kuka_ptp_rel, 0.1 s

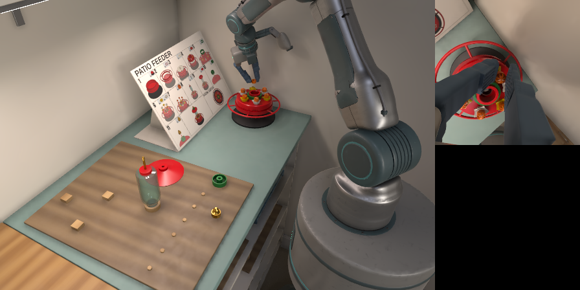R joints 35 36 89 -25 52 -147, 497 -425 135, -11 -32 -94, -78 -56 29, 16. Torso joints 180. Base. Camera 64 645 694, 39 -69 -61, -88 -48 -1

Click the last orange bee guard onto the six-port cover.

GRIP(14.5)
